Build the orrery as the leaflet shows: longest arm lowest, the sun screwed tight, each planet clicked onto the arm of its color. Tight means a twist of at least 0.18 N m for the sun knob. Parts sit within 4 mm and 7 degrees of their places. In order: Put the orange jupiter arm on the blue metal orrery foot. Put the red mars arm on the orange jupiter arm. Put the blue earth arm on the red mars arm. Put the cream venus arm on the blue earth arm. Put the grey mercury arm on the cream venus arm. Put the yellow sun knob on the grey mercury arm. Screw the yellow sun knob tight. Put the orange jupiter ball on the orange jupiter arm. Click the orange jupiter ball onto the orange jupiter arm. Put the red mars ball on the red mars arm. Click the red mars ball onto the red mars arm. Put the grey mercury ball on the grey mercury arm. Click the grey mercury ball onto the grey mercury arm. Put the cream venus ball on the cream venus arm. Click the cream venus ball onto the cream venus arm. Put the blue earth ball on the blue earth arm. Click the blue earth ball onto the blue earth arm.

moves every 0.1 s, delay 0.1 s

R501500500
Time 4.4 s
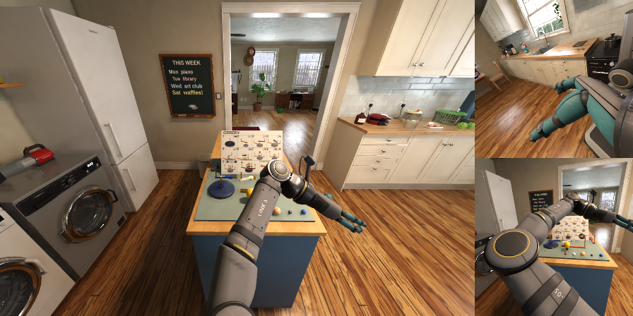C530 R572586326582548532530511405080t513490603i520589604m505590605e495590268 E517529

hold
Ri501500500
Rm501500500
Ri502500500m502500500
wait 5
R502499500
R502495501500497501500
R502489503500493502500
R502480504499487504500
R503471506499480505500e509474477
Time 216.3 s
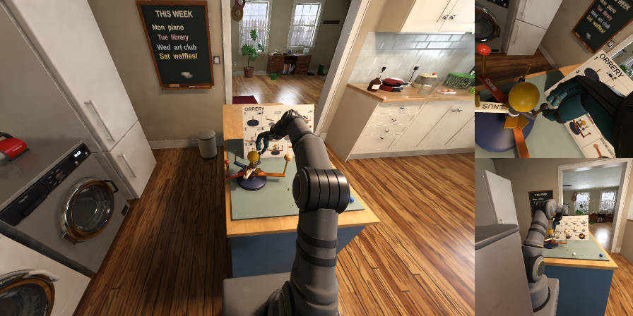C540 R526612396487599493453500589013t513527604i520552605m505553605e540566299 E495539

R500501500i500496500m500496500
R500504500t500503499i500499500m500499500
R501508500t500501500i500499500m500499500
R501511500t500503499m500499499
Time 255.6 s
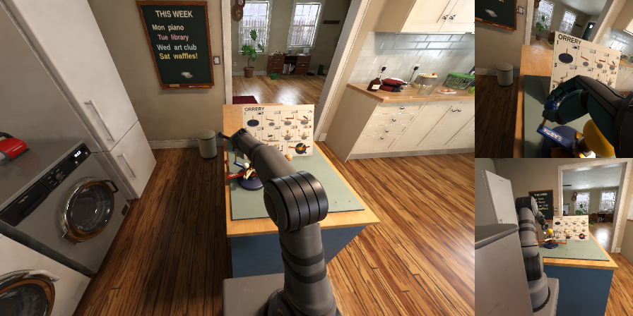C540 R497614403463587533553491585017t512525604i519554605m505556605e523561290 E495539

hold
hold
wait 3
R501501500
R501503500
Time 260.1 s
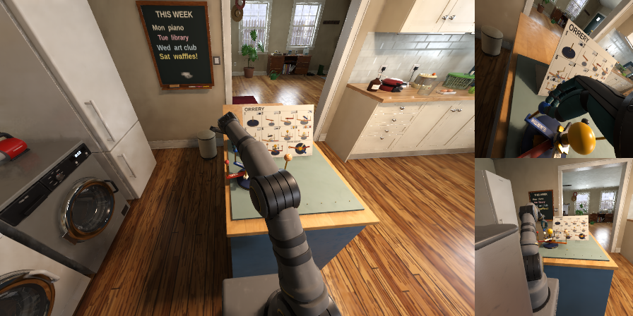C540 R497613402488599508553499585006t513531604i520549605m505551605e518570301 E495539

R500497501t500488501i500510500
R501497500
R501498500m500502500
R501502500t500499500
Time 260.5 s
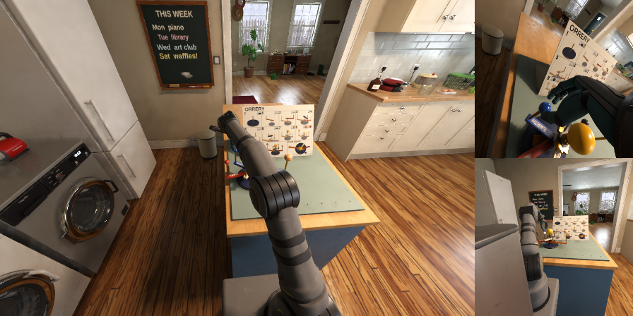C540 R497612402488599507553500585026t513520604i520559605m505559606e518570301 E495539

R500506501
R500509501
R499510501t500503500i500498500m500497500
R500508501t500505500i500496500m500495500
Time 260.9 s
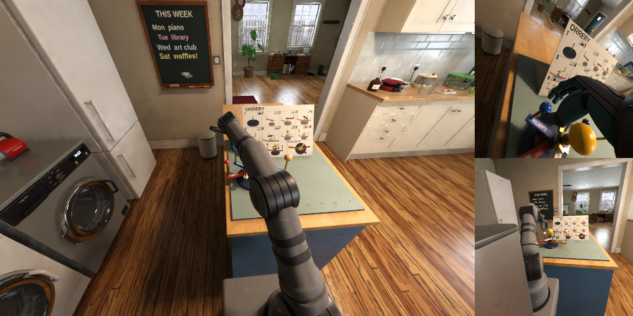C540 R497613402488599508553500585028t513519604i520560605m505560605e518571301 E495539

Ri500496500m500495500
Rt500504500i500496500m500495500
Rt500499500i500496500m500499500
R501499500i500496500
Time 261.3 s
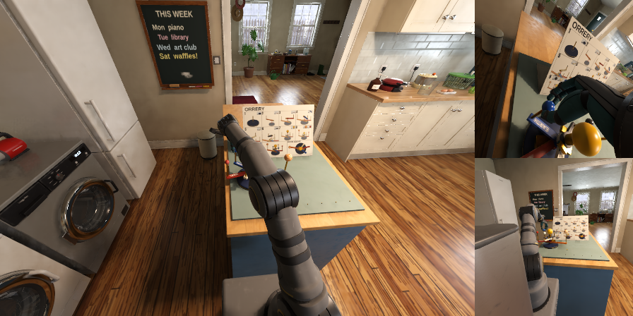C540 R497615403488599508553500585020t513522604i520555605m505555606e518571301 E495539

R500497500t500502500i499500500m500497499
Rt500509498i499499499m500495498
Rt501511498i499498499m500494498
Ri500497499
Ri500496499m500494498
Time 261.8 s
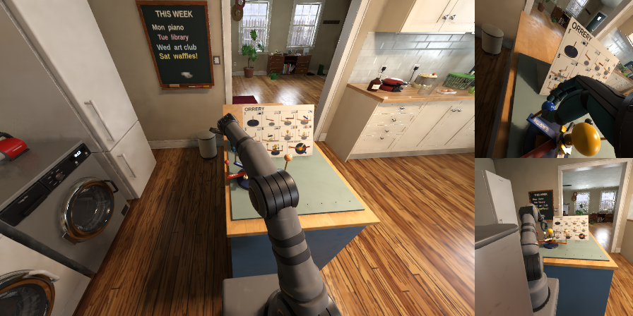C540 R497615402488599507553500585017t513524604i519554605m505555605e518571301 E495539

Rt500508498m500493498
hold
Rt500509498
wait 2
Rt500504499i500499500m500497499
Rt500500499i500501500m500499500
Rt500499500m500501500
R501499500t500498500i500502500m500502500
R501494500t500498500i500502500m500502500
R503487499t500501500i500501500m500500499
R508478497t500495500i500505500m500506499
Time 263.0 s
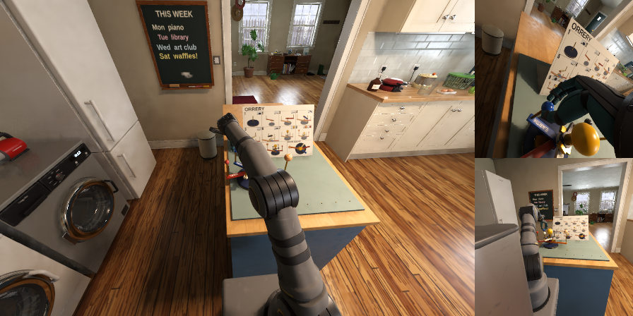C540 R497614402488599508553500585021t513522604i520555605m506557606e518571301 E495539

R516472494500498501500t500490500i500511500m500511499
R531471488501496502500t500489500
R547474482501493504500i500508500
R559478477502492505500
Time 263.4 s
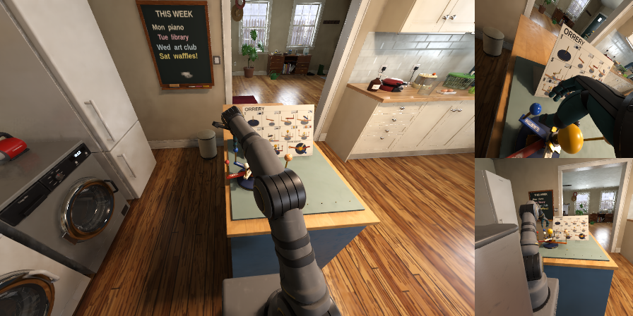C540 R502607400487599508551500586040t513513604i520565605m506566605e520568300 E495539

R565480474502491505500
R567481474502490505500
R568481474501490505500
R568481474501490505500
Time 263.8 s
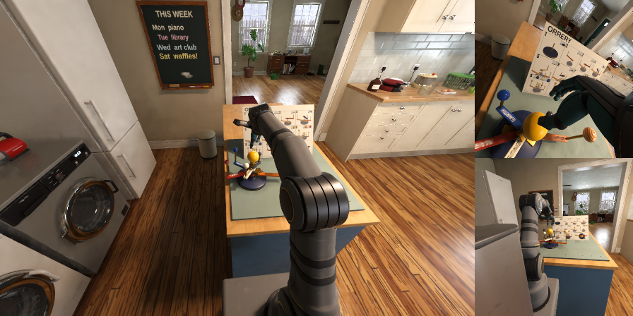C540 R520601393481598508543501590044t513511604i520567605m506568605e530559288 E495539

R568481474502490505500
R568481474502490505500
R568482474502490505500
R568482474502490505500
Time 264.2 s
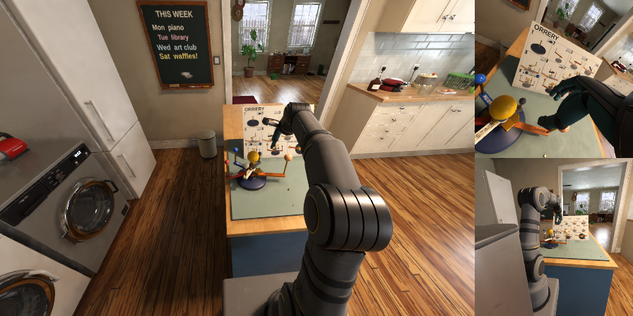C540 R540595386475597508533501594044t513511604i520568605m506568605e537555279 E495539

R567482474502490505500
R565482475502490505500
R561483477502491504500
R550486481501492503500
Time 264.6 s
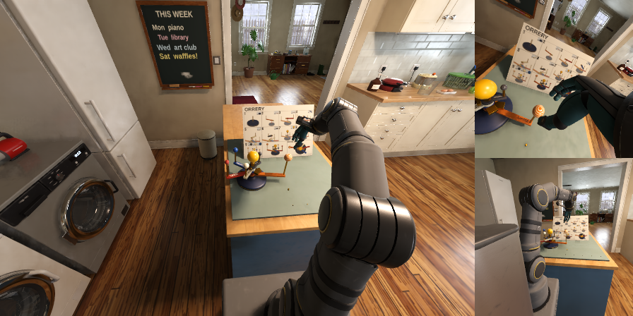C540 R559590378469595507524501597044t513511604i520568605m506568605e541555276 E495539

R538490486501494503500
R523493491
hold
hold
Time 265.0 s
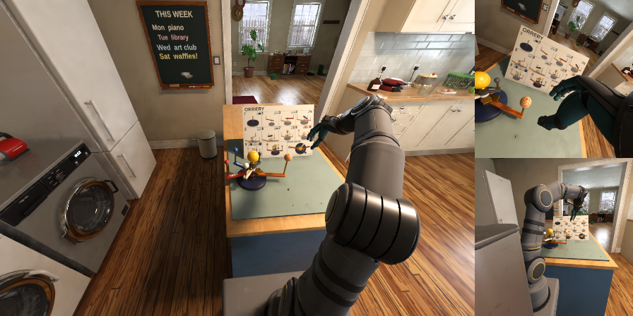C540 R570587373466594506518500598044t513511604i520568605m506568605e544556278 E495539

R502500500
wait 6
R499500501
hold
hold
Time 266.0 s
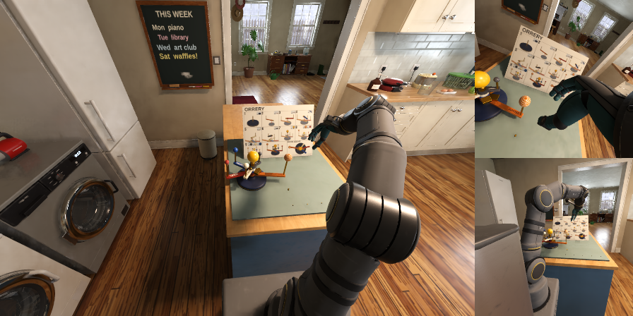C540 R571587373466594506517500598044t513511604i520568605m506568605e545556278 E495539

hold
hold
hold
hold
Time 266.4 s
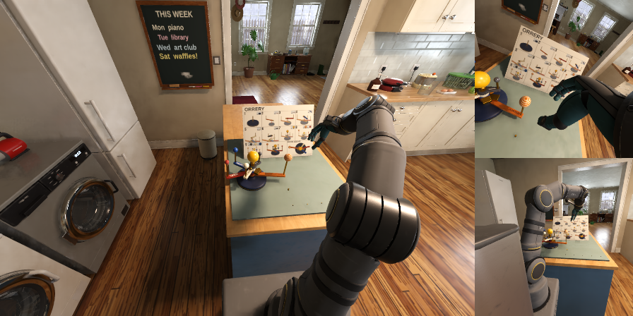C540 R571587373466594506517500598044t513511604i520568605m506568605e545556278 E495539

hold
hold
hold
hold
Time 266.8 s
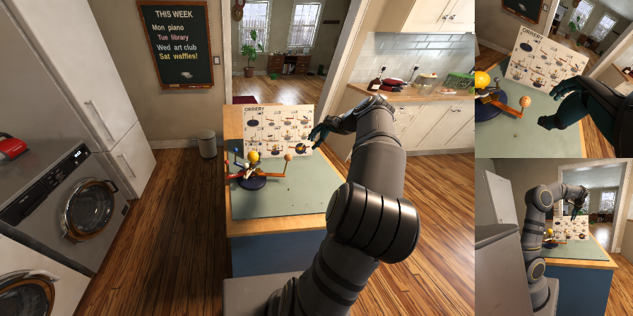C540 R571587373466594506517500598044t513511604i520568605m506568605e545556278 E495539

done
